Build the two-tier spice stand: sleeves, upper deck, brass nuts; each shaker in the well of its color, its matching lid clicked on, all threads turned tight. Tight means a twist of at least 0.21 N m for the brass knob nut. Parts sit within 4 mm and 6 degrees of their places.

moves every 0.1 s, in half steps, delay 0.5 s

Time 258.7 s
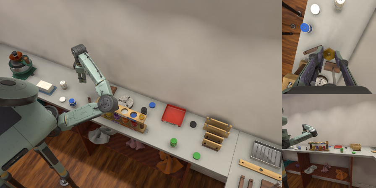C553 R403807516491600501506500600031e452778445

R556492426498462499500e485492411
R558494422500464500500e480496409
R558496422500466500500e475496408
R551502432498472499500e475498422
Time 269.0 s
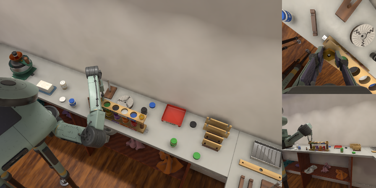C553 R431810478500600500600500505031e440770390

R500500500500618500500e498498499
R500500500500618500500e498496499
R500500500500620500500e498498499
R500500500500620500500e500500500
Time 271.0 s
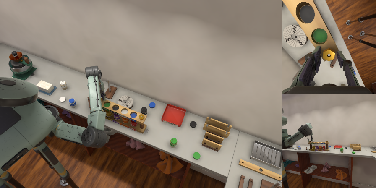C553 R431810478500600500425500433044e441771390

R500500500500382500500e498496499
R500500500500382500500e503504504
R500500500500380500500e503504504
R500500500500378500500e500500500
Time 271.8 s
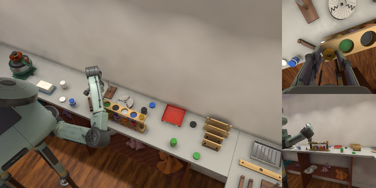C553 R431810478500600500578500437044e444776393

R500500500500382500500e504506502
R500500500500382500500e500498500
R500500500500382500500e496494498
R500500500500382500500e496494498
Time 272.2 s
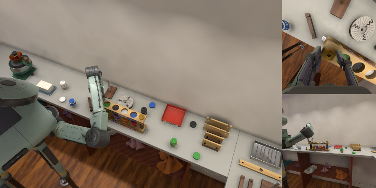C553 R432810478500600500598500520044e444776392

R500500500500380500500e499500497
R500500500500380500500e504506502
R500500500500382500500e504506502
R500500500500382500500e500500500
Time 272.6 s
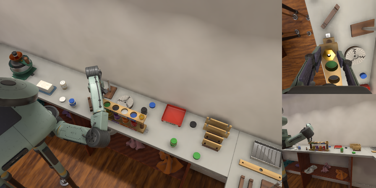C553 R431810478500600500548500588044e444776393

R500500500500388500481e498498499
R500500500500430500500e498498499
hold
hold
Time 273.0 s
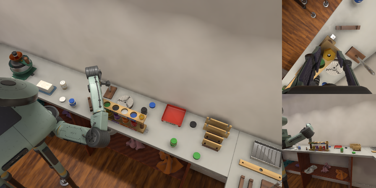C553 R431810478500600500464500593044e444776393

R500500500500500500500
hold
hold
R500500500500500500493
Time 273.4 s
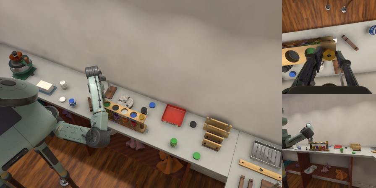C553 R432810478500600500415500553036e444776393

R500500500500500500504
hold
hold
hold
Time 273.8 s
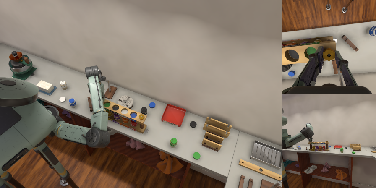C553 R432810478500600500415500553031e444776393

hold
R500500500500548500500e481470488
R500500500500598500500
R500500500500620500500e475464487
R500500500500620500500e493490496
R500500500500620500500e502502501
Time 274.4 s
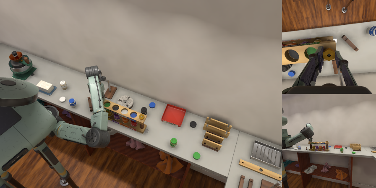C553 R432810478500600500415500553031e444776393

R500500500500620500500e504504502
R500500500500618500500e504506502
R500500500500618500500e502504501
R500500500500622500500e502502501
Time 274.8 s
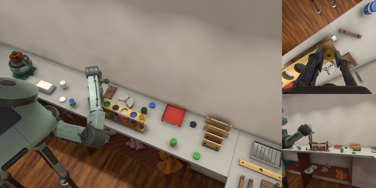C553 R432810478500600500466500594031e440770390

R500500500500620500500e500500500
R500500500500622500500e500500500
R500500500500620500500e498498499
R500500500500620500500e498496499
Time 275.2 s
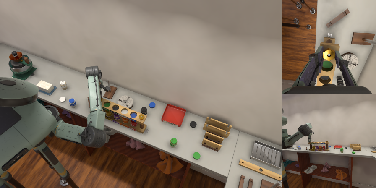C553 R432810478500600500540500592031e440770390

R500500500500622500500e499498502
R500500500500622500500e499500502
R502500501500618500500e499500502
R502500501500618500500e499498502
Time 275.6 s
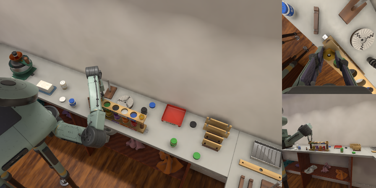C553 R431810478500600500596500527031e440771390

R502500501500620500500e501500503
R500500500500620500500e502502501
R500500500500620500500e504504502
R500500500500620500500e504504505
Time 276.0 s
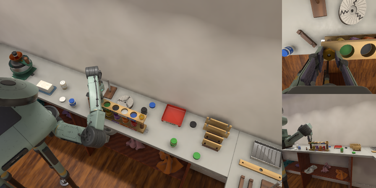C553 R431810478500600500582500443031e440770390

R500500500500620500500e499498502
R500500500500622500500e493490501
R500500500500612500513e496494500
R500500500500572500500
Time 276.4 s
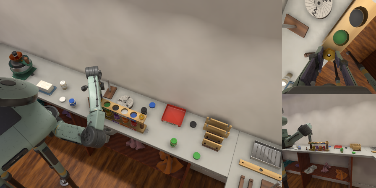C553 R431810478500600500510500401031e440770390

R500500500500528500500
hold
R500500500500492500500
R500500500500452500500
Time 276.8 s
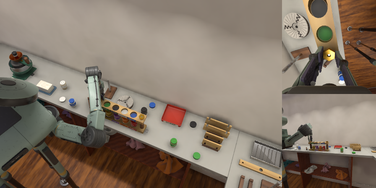C553 R431810478500600500430500428031e440770390

R500500500500408500500e528542515
R502502501500384500500e524536515
R503502499498380499500e512516508
R500500500498380499500e503502504
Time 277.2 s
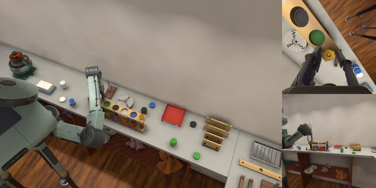C553 R431810478500600500411500454044e439769390

R500498500500380500500e501500503
R500500500499380502500e502502501
R500500500500382500500e500500500
R500500500500380500500e498498499
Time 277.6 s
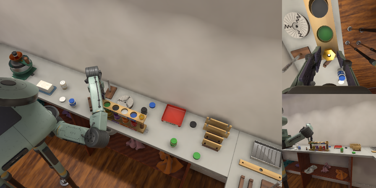C553 R432810478500600500449500414044e443776392

R500500500500380500500e498498499
R500500500500382500500e498496499
R500500500500380500500e500500500
R500500500500380500500e502502501
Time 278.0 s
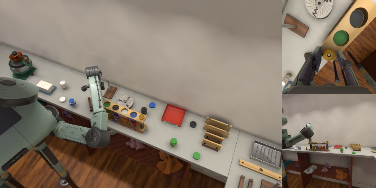C553 R432810478500600500543500410044e444776393

R500500500500382500500e502504501
R500500500500382500500e500500500
R500500500500380500500e499498502
R500500500500382500500e500500500
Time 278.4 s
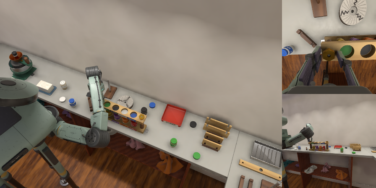C553 R432810478500600500597500475044e444776392

R500500500500382500500e500500500
R500500500500382500500e498498499
R500500500500380500500e498498499
R500500500500378500500e498498499
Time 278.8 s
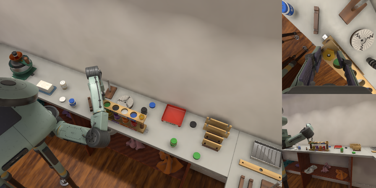C553 R432810478500600500587500549044e444777393

R500500500500380500500e500500500
R500500500500380500500e502502501
R500500500500390500481e502502501
R500500500500432500500e500500500
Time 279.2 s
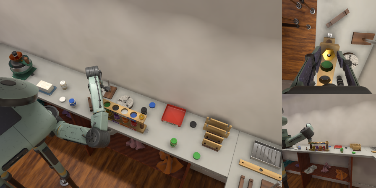C553 R432810478500600500520500598044e444776393

R500500500500474500500
hold
hold
hold
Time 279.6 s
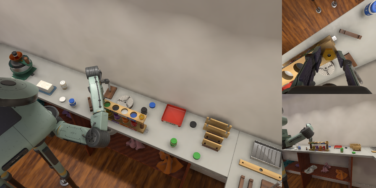C553 R432810478500600500429500570044e444777393

hold
R500500500500500500493
R500500500500500500504
hold
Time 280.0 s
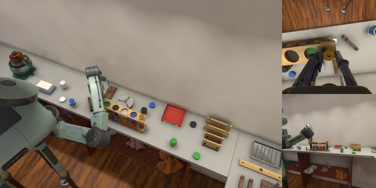C553 R432810478500600500416500554031e444777393

hold
hold
hold
R500500500500548500500e481470485
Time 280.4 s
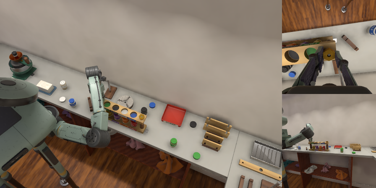C553 R432810478500600500416500554031e444777393

R500500500500596500500
R500500500500618500500e477466488
R500500500500618500500e493490496
R500500500500620500500e502502501
R500500500500618500500e504506502
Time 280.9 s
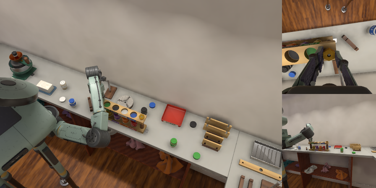C553 R432810478500600500418500557031e444777393

R500500500500622500500e498498499
R500500500500620500500e495492497
R500500500500618500500e498496499
R500500500500618500500e500500500
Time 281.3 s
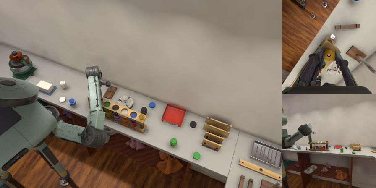C553 R432810478500600500498500600031e440770390

R500500500500620500500e501502503
R500500500500622500500e503504504
R500500500500620500500e504506505
R500500500500620500500e504504505
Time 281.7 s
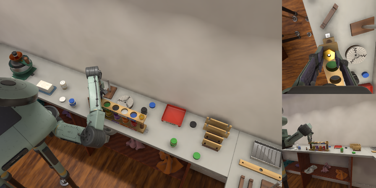C553 R432810478500600500576500565031e440770390

R502500501500620500500e503502504
R502500501500620500500e501500503
R502500501500620500500e496494500
R502500501500622500500e496494500
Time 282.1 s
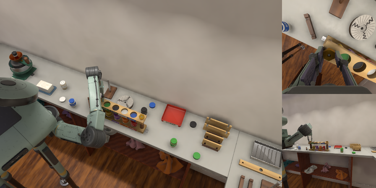C553 R431811478500600500600500494031e440770390

R502500501500620500500e499498502
R502500501500620500500e503502504
R502500501500622500500e502502501
R502500501500620500500e499498502
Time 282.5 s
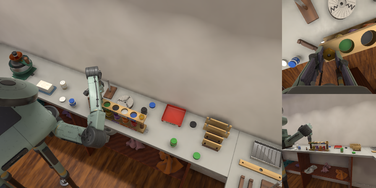C553 R431811478500600500551500414031e440770390

R503500499500618500500e498498499
R501500498500610500513e500500500
R501500498500574500500e504506502
hold
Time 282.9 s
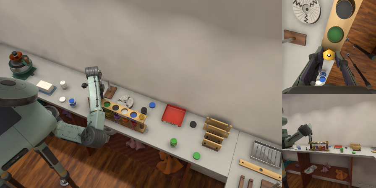C553 R431811478500600500477500403031e440770390

R500500500500506500500
R499500502500492500500
R500500500500450500500e515522510
R500500500500408500500e517524511
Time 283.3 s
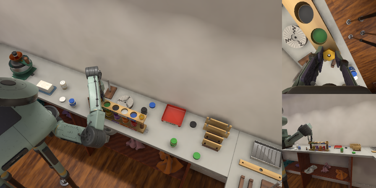C553 R431811478500600500414500449033e440770390

R502500501500386500500e520530513
R500500500500382500500e514522512
R500500500500382500500e503506506
R500500500500382500500e496494498
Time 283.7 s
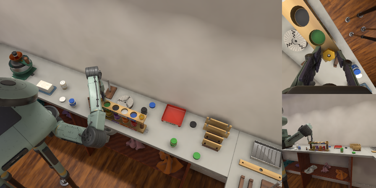C553 R431811478500600500414500449044e440771390

R500500500500380500500e495490497
R500500500500380500500e496494498
R500500500500380500500e503504504
R500500500500380500500e504508505
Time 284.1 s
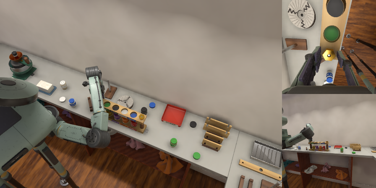C553 R432811478500600500479500402044e444777392

R500500500500380500500e502502501
R500500500500380500500e496494498
R500500500500382500500e495490497
R500500500500382500500e502504501
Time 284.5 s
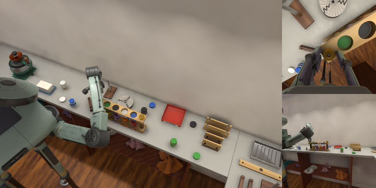C553 R432811478500600500561500421044e444776392

R500500500500380500500e505508503
R500500500500378500500e502502501
R500500500500380500500e498496499
R500500500500380500500e496494498
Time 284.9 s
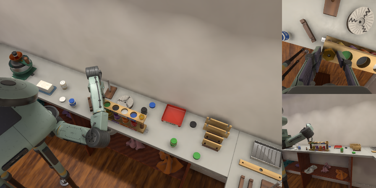C553 R432811478500600500600500508044e444776392

R500500500500382500500e496494495
R500500500500380500500e502502501
R500500500500382500500e505508503
R500500500500378500500e502504501
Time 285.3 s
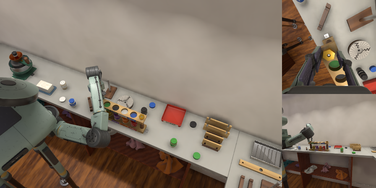C553 R432811478500600500566500575044e444777393

R500500500500380500500e497496496
R500500500500390500481e492488494
R500500500500428500500e492488494
R500500500500472500500
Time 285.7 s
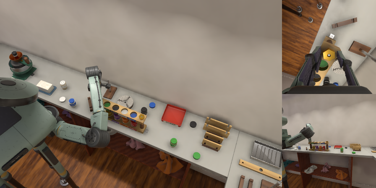C553 R432811478500600500487500599044e444776393

R500500500
hold
hold
hold
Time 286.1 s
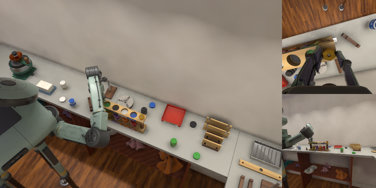C553 R432811478500600500417500556036e443775392

R500500500500500500493
R500500500500500500504
hold
hold
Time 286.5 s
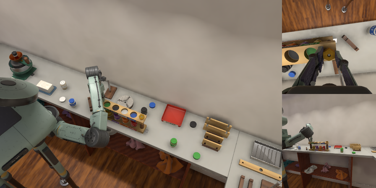C553 R432811478500600500416500554031e443775392

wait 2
R500500500500548500500e480468487
R500500500500598500500e476464485
R500500500500620500500e490486493
R500500500500622500500e501502498
R500500500500620500500e495492497
R500500500500622500500e493490496
R500500500500622500500e496496498
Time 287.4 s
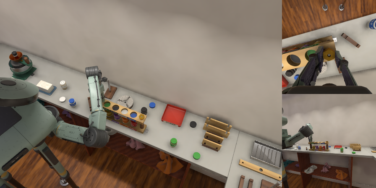C553 R432811478500600500430500572031e442773391

R500500500500622500500e502502501
R500500500500622500500e504504502
R500500500500622500500e504504502
R500500500500622500500e502504501
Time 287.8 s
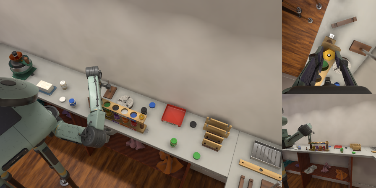C553 R432811478500600500511500599031e440770390

R500500500500624500500e499500502
R500500500500620500500e497496501
R500500500498620499500e499496502
R502500501498620499500e501500503
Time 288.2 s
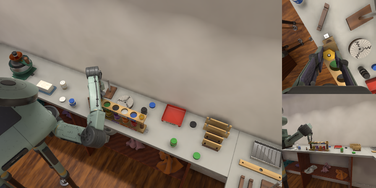C553 R432811478500600500589500545031e440770390

R502500501498622499500e504504505
R502500501500624500500e504504502
R502500501500616500500e502502501
R502500501498586499500e504504505
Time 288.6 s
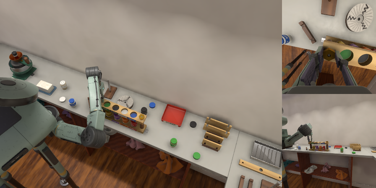C553 R431811478500600500595500469031e440770390

R502500501498556499500
R502500501500542500500
R502500501500540500500e496494498
R502500501498538499500e507508504
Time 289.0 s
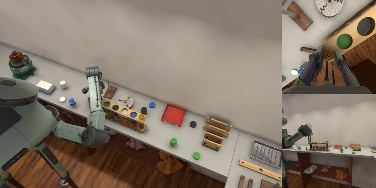C553 R431811478500600500536500407031e440771390

R502500501498538499500
R502500501500538500500
R503500499500538500500e498496499
R503500499500540500500e505508503
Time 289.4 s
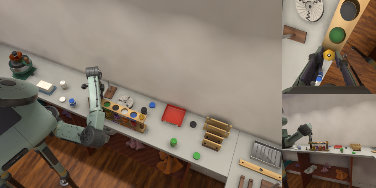C553 R431811478500600500494500400031e439770390

R500500500500490500500e496496498
hold
hold
hold
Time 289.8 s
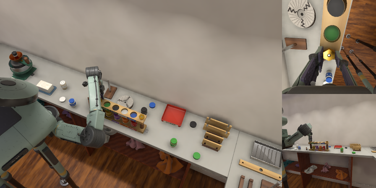C553 R431811478500600500468500405031e439769390

hold
R500500500500496500513
hold
hold
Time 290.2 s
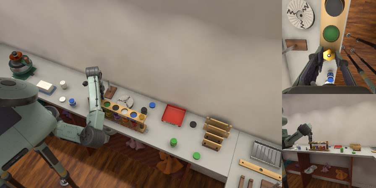C553 R431811478500600500467500406031e439769390

hold
hold
hold
R500490500500498500500e506506505
R499466502500494500500e510504512
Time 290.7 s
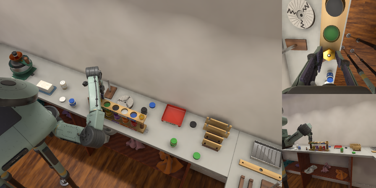C553 R431811478500600500468500405039e439769390

R490454506500490500500e513502523
R469464516499488497500e514496534
R447484529499484497500
R422500543499478497500
R408512552499474497500
